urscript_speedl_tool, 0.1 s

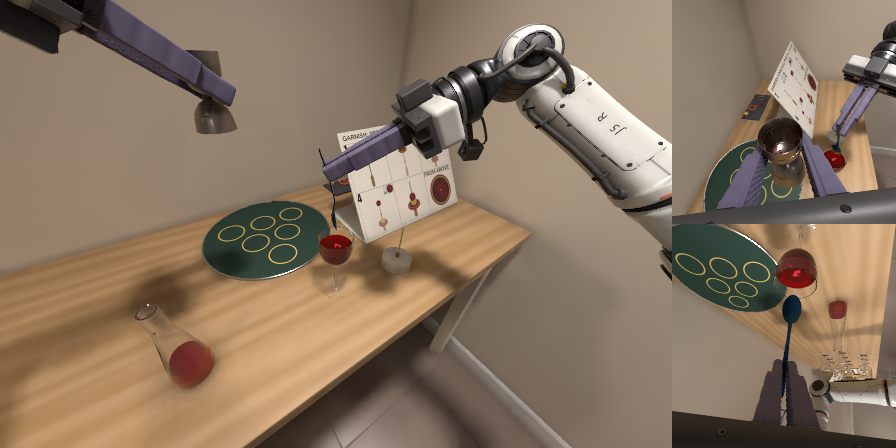R -5 138 327, -86 50 0, 0 0 -100, 7. L -159 33 334, 52 58 62, 77 0 -64, 44. Base. Head 3 36. Camera 419, 0 59 80, 100 0 0

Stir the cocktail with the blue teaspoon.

speedl(in_tool([0.133, 0.006, 0.079, 0.00, 0.00, 0.00]), a=5) # right
rq_move(255) # right
speedl(in_tool([0.000, 0.000, 0.000, 0.00, 0.00, 0.00]), a=5) # left
rq_move(188) # left
set_base([0.000, 0.000, 0.00])
set_head([0.00, 0.00])
